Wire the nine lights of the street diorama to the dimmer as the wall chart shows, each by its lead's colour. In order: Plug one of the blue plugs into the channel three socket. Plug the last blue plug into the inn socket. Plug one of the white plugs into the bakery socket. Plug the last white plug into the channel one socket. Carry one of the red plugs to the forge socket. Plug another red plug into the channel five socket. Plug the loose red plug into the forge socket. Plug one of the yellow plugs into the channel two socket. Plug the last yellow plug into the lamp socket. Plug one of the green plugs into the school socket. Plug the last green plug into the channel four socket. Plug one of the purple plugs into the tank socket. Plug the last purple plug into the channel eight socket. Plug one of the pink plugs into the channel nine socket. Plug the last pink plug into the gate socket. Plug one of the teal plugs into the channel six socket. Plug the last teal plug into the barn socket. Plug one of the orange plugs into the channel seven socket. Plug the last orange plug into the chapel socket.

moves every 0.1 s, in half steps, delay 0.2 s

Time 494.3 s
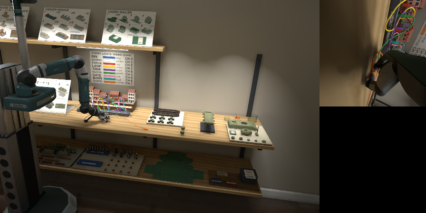C520 R401704707580560492508503600001t517535606i518558607m506544564e354581679

R498450501506504504500t502516491i503485492m500501499
R493436503513510512500t502512493i502489494m500501498
R487436505525518521500t502508496i501493496
R483448506535526530500t502509495i501492495
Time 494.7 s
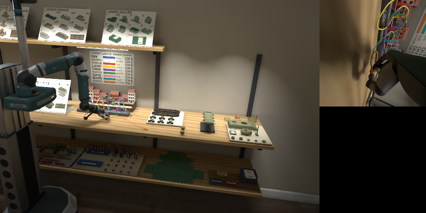C520 R400695708577563492511499599001t517535606i519558608m506545563e352571677

R480458510539530535500t502508496i501493496
R480464510541532536500t501508496
R482468509543532535500t501509495i502492496m500500501
R485470510541532536500t501511494i502490495
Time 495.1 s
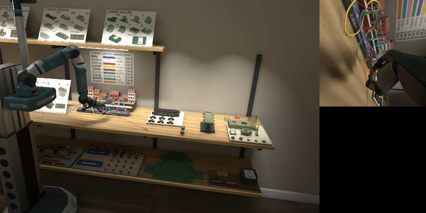C520 R395685710556583500538475589001t518535606i519558607m506545562e348560675

R491470516541532536500t501513493i501489494
R498470522542534538500t501512494
R507470530542534538500t501509495i500492495m500500499
R513470536541534536500t502511494i502490494
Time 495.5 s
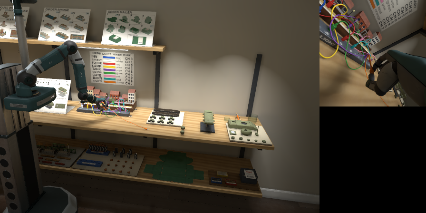C520 R392679715533593516565465567002t518535606i518558608m506545563e345554673

R520472542541534536500t502513492i503489493
R525472550541534536500t502515491i503487492
R532472556541532536500t502517490i503486491m500500501
R533474560541532536500t502517490i500484490
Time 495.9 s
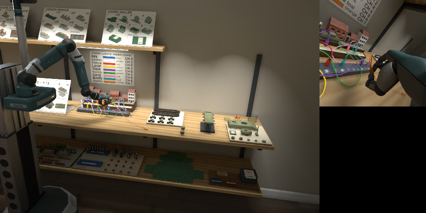C520 R396674723517592536585468541001t518535606i522557607m506545562e343552672

R535480564542532538500t503518489
R533492567541532536500
R529526566533526530500
R520560561524518523500
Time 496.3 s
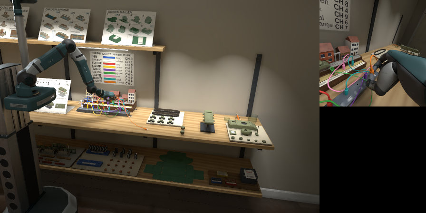C520 R402669738505580560598486512001t518535606i519558608m506545563e343555675

R510578543513508512500
R504580522
R500566506502500499500
R500548500
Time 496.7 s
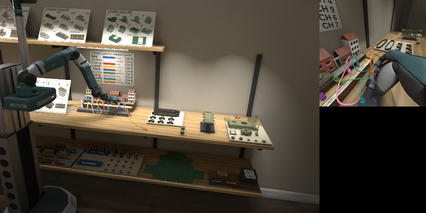C520 R405686749500573568600496503001t518535606i519558608m506545563e347570682

R501526497t502518490i503484490
Rt501514493i502488493m500500499
Rt500509496i501492496
hold
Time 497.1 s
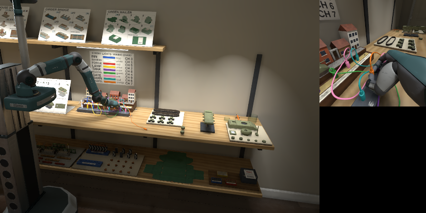C520 R405690749501573568600496503001t518535607i519558608m506545563e348576683

Rt501509495
R500506500501500497500
R499512498
R499510498
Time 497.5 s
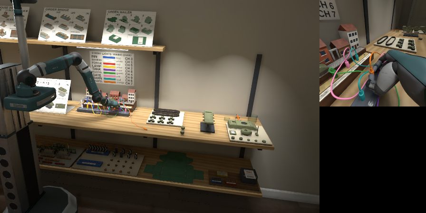C520 R405691748501573569600495503001t518535607i518558608m506545562e349576683

Rt501510495i502491495m500500501
R500502500500500500500t501512493i502489494
Rt502514492i503487493
R498502501t502517490i503485491
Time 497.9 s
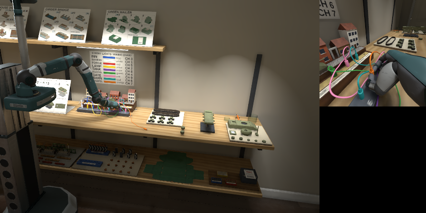C520 R405692748502573569600494503001t518535607i518558608m506545562e349578684

R498506501t502518488i504484489
R499508503t502519488i504483489
R499510503
R498512501
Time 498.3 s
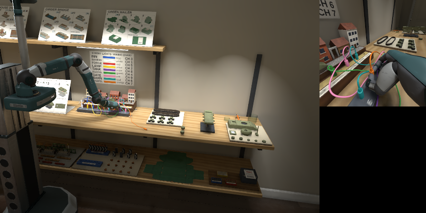C520 R405692748502572569600494503001t518535607i518558608m506545563e349578684

hold
R496508501
hold
hold
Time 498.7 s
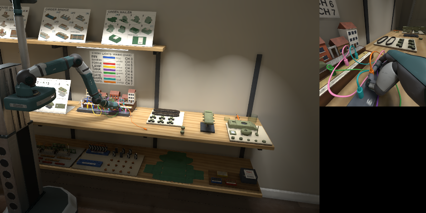C520 R405693748502572569600494504001t519535607i518557608m506545563e349579684

hold
hold
R497508503
R497512503
R496514501
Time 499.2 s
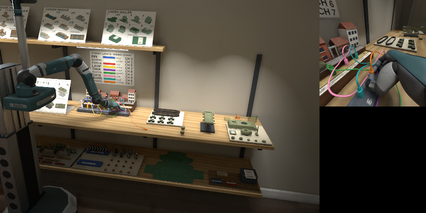C520 R405693748502572569600494504001t519535607i518557608m506545563e349579684

R496514501
hold
hold
hold
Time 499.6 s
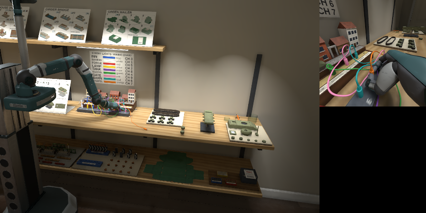C520 R405694748502572569600493504001t519535607i518557608m506545563e349580684

hold
hold
R497514503
R497516503
R496518501
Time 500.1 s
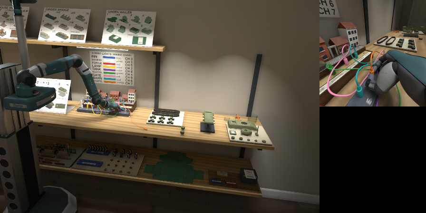C520 R405694748503572569600493504001t519535607i518557608m506545563e349580684

hold
R497520503
R497520503
R496522501
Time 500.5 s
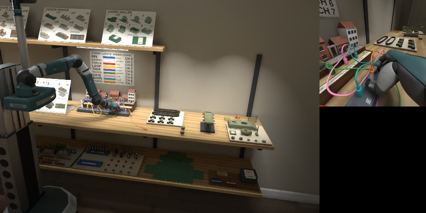C520 R405694748503572569600493503001t519535607i518557608m506545563e350581684

R496524501
hold
hold
hold
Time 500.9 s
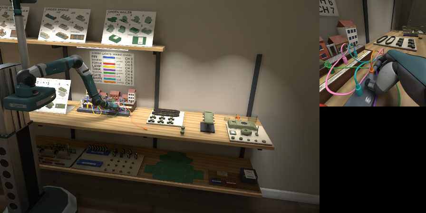C520 R405696748502572569600493503001t521535607i518557608m506545563e350582684

R497508503
hold
R499504503
R499500503
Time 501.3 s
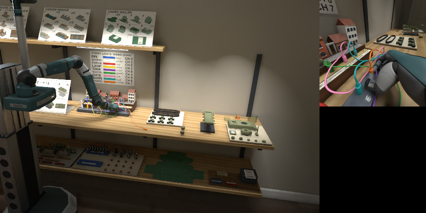C520 R405697748502572569600494503001t520535607i518557608m506545563e350582684

R499498503t500518489i503485490
Rt499509494i502493494m500499504
Rt499499499i500504499m500499508
R501498502t498493500i498508500m500499511
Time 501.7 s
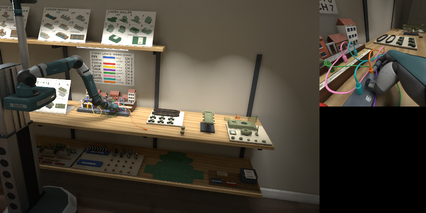C520 R405696748502573569600495503001t519535607i519557608m506545563e350581684

Rt498492500i498509500m500499508
R500498500t499492501i498509501m500500502
Rt500497500i499507500m500500501
hold
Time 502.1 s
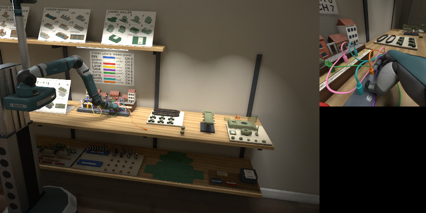C520 R405696748502572569600494503009t517529606i518564607m506543574e349581684

R500496496t500501500i499504501
R502486482500502500500
R501468474500504500500
R499440479i500499500
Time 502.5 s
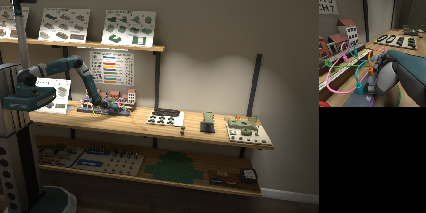C520 R405696747502572569600494503013t517528606i517569608m506544574e350580683

R498414488i500497500
R495394493
R484388485
R463394465
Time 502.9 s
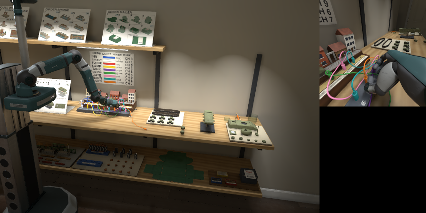C520 R405681743504572569600494501013t517528606i517568608m506544574e346564679

R444414448500500500500
R435446441
R438468442
R448480453501500502500
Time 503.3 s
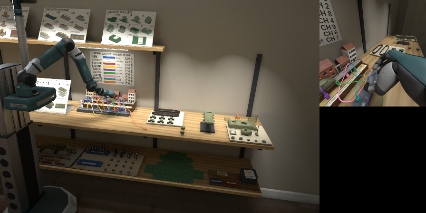C520 R397661734504572569600494501012t517528606i517567608m506544574e338545671

R465488468
R482496485
hold
hold
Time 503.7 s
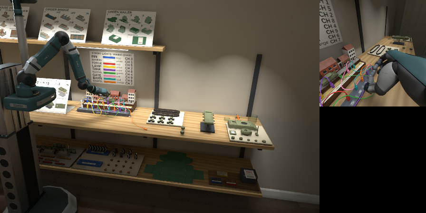C520 R387657725504572569600494500012t517528606i517567608m506544574e334540667

R500502500500500500500
R500500500
R512502498496500500500
R531508493490498495500
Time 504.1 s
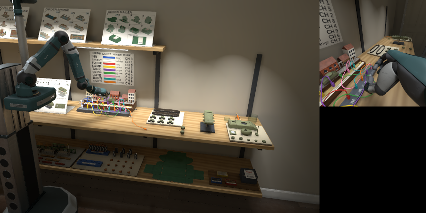C520 R387657725504573569600494500012t517528606i517567608m506544574e334540667

R556516485481494490500
R580524479472492487500
R596528471467490485500
R609532459462488484500
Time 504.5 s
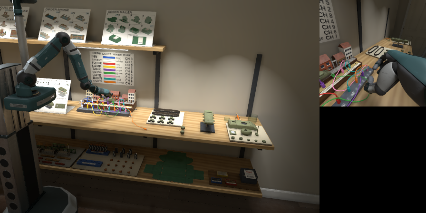C520 R398660722507581559599488505012t517528606i517567608m506544574e339543666

R616534450460488485500
R618534443461488487500
R615534436460486489500
R611534431460484489500
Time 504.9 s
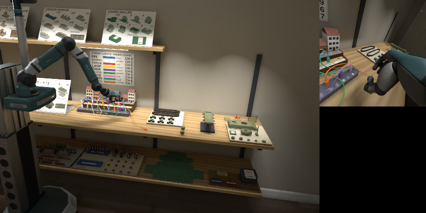C520 R425669711512594532596481520012t517528606i517567608m506544574e349551662

R609534425462484491500
R605534420463484492500
R602534417464484494500
R598536412466484495500
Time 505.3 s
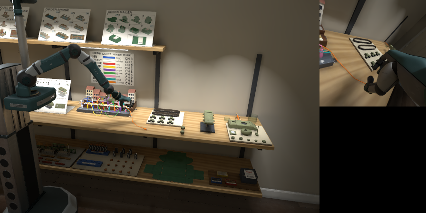C520 R445676697514599509592483535012t517528606i517567608m506544574e359562657

R592538410467484497500
R587540408467482497500
R578542411470484499500
R565546422476486498500
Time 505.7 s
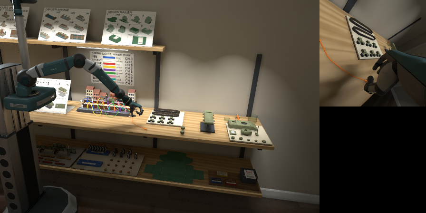C520 R465684678516598486587493549012t517528606i517567608m506544574e368577650

R546548445483490500500
R521550471
R505540492
R499522498
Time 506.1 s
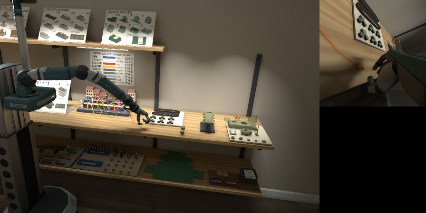C520 R474695666517595474583500556012t517528606i517567608m506544574e372594645

hold
hold
hold
R502500506496494495500
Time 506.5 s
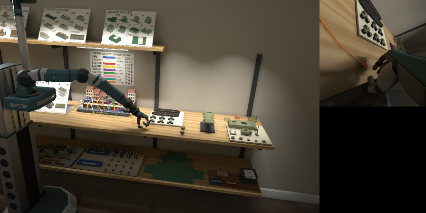C520 R474697665517595475583500556012t517528606i517567608m506544574e372596645

R504504511493488492500
R504506516487482488500
R503508520484476485500
R505512524483474483500
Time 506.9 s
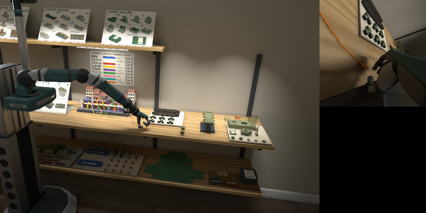C520 R476698668527592470577498564012t517528606i517567608m506544574e372597646

R505516526481474484500
R506522521484478485500
R503528514489486489500t501503500i501496500
R500530506493492494500t500500499i500497499
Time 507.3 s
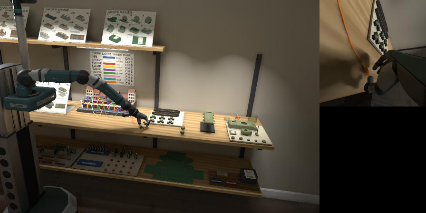C520 R477701672541585466565499576012t517528606i517567608m506544574e371601649

R500524504t500503500i500495500
R499512503496494495500t500503500i500497500
R498504501492490490500
R497504499486486484500t500499500i500499500
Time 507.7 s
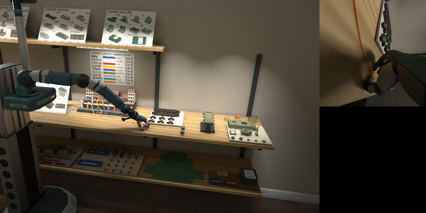C520 R478705673547581464561500580007t518531606i518563608m506544574e371606649

R497506499483482483500t500501499i501496498m500500499
R497506499484484485500t500503498i501494497m500500497
R497504499487488488500t500505498
R499502498493492492500i501496499m500500497
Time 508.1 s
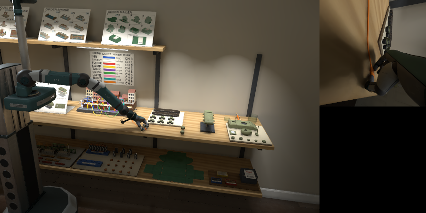C520 R478705673559571462552502585004t517532606i518560606m506544573e371605650

R499502498m500500497
Rt501501500i500499501m500500497
R499502498500500500500i500498500m500500497
Rt501503499i500496499m500500497
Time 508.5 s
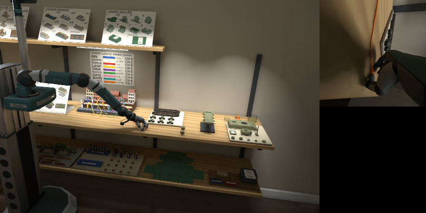C520 R478704673563568462550503587002t518534605i519558606m507544568e371605650

R499504498499500498500m500500497
R499504498495494491500t501505498i501495499m500500497
R499504498489490483500m500500497
Rm500501498
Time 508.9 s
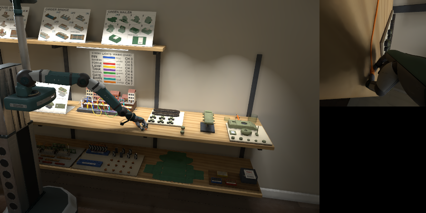C520 R478704673565565462548503587001t518534606i519558607m507544565e371605650

R499504498498498494500
hold
hold
Rt501506497i501494497
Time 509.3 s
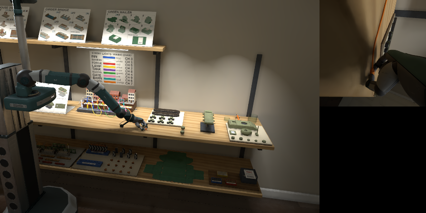C520 R478704673571560462546502589002t518534606i519557607m507545563e371606650

R501502497t501509496i501491496
R501490497
R500474500t501510495
R497454510505502502500t501507497i501493497m500501499
R495440526513504506500t501505498i501496498
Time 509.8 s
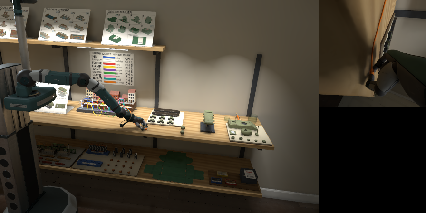C520 R478702673571560462546503589001t518534606i518557608m507545563e371603650

R490440553528510511500
R485446580542516514500
R479452598549518518500
R473456604553520521500i501495497
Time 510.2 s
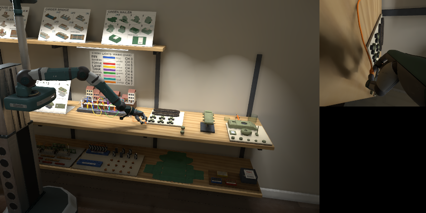C520 R475689687562573472554486583002t518534607i519557608m507546562e369592654

R469458606553520523500t501507497i501494497
R466460604552522525500t501508496i501493496
R463462601550522526500t501509496i501492496
R459466601550522526500t501510495i502491495
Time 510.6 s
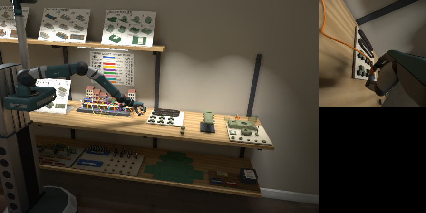C520 R469682707547588492567470567002t518534607i519557607m507546562e366586661

R454466600551522528500
R452468599549522529500
R447468599548522531500
R445472598548522531500
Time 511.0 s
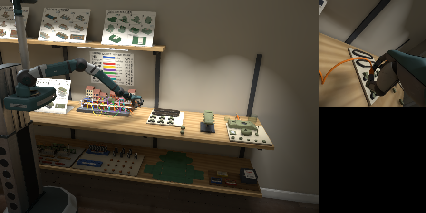C520 R459675729530593520583465542002t518534606i520557608m507546562e361582669

R442474596546522532500
R438478596547522534500
R433484595546522536500
R432496594543520535500
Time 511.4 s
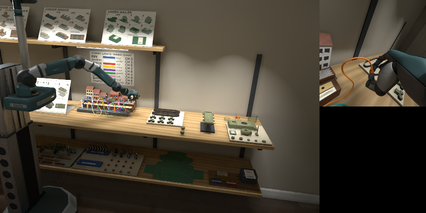C520 R446669750513587548596476517002t517534606i520557608m507546562e356579676

R445526582532514529500
R462558565522508519500
R482574543512504510500
R493574522
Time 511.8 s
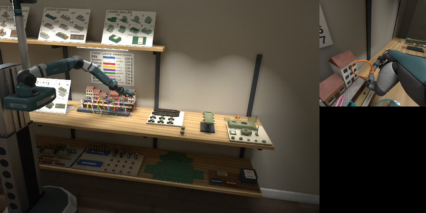C520 R435674768503574567600494502002t517534606i520557608m507546562e352586683

R498558507
R501542502
R502522499t502507496i500494496
Rt501504498i499496498
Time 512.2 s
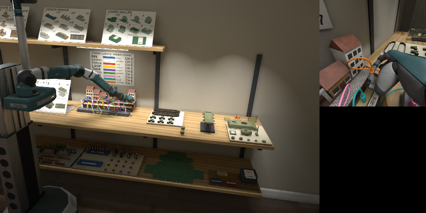C520 R434687771502573568600496502002t517534606i520557608m507546562e352599685

hold
R499500498
hold
hold
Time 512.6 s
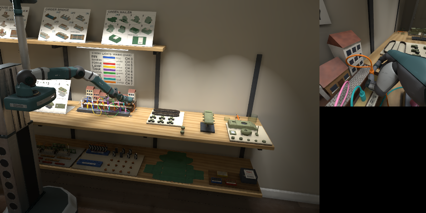C520 R434688771502573569600496502002t518534607i519557608m507546562e352600685

hold
hold
R498500501
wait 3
R501502497496498500500
R501504497493496498500
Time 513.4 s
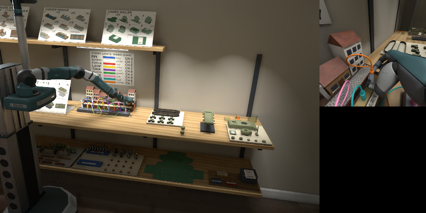C520 R434688771502573568600496502002t518534607i519557608m507546562e352600685

R502506499492494496500t501504498i501497498m500499501
R504508499490492495500
R503506497490494495500
R501504497493496498500
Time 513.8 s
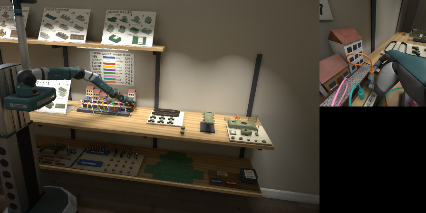C520 R434689771501577564600494506002t518534607i519557607m507545563e352602685

R500502500497498499500m500500501
R500502500
hold
hold
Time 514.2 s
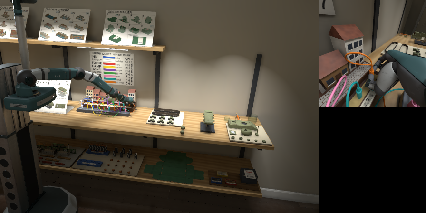C520 R434690771500579562599493508002t518534606i519557607m507545564e352603685

R499502498
R499506498
R499510498
R500510500
Ri500496498
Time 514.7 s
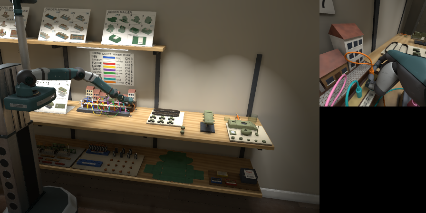C520 R434691770501579562599493508002t518534606i519557607m507545564e352604685

Rt500505498
Ri501495498m500500499
Rt500506497i501494497
Rt500509496i501492496
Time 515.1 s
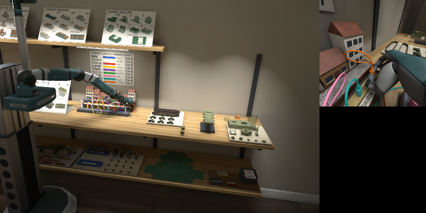C520 R434692771501579562599493508002t519534606i519557607m507545564e352604685

R499502498t501515492i503487492
Rt501518490i503484490
R500506500
R500508500t502519489i504483489
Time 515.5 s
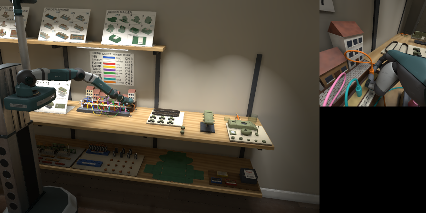C520 R434692770501579562599493508002t519534606i519557607m507545563e352604685

R500510500
R500512500
R499514498
R499516498
